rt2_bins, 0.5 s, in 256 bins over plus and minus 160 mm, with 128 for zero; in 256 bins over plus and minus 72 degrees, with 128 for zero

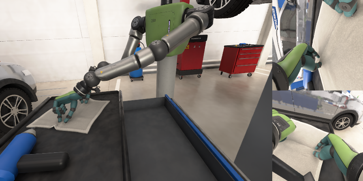R 616 -178 838, 35 19 -92, 53 -85 2, 1, tips 17 34 125, 16 58 126, 6 44 74, -10 40 66, -21 39 60. L 761 -90 836, 56 28 -78, -50 87 -4, 7, tips 13 -31 124, 15 -62 126, 6 -43 74, -10 -40 66, -22 -39 60. Camera 877 465 1163, -68 -62 -40, -66 75 -4

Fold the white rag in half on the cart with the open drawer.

0 128 128 128 128 128 128 255 129 140 123 130 115 123 127 128 127 128 128 128 128 128 128 128 128 127 128 128 128 255 128 123 128 129 133 128 128 128 128 128 128 128 128 128 128
